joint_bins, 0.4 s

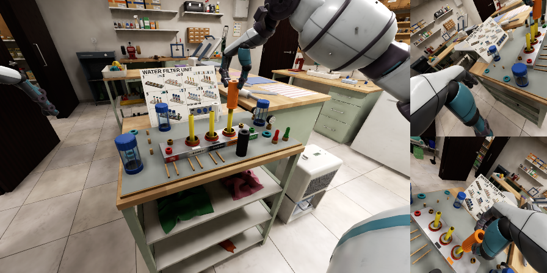R joints 13 93 54 110 90 -84 22, 618 -527 261, 0 -1 -100, 100 2 0, 32, tips 21 33 153, 33 84 155, 8 86 154. L joints 114 29 -43 95 75 -94 7, 797 49 226, 0 -1 -100, -65 76 -1, 119, tips 21 14 152, 30 -130 154, 6 -130 154. Torso joints 282. Camera 245 -59 393, 64 -56 -52, -66 -75 0

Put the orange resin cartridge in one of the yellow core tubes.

126 125 125 131 124 133 129 37 128 128 128 128 128 128 128 128 128 128 128 128 128 128 128 128 255 128 128 128 128 128 128 128 128 128 128
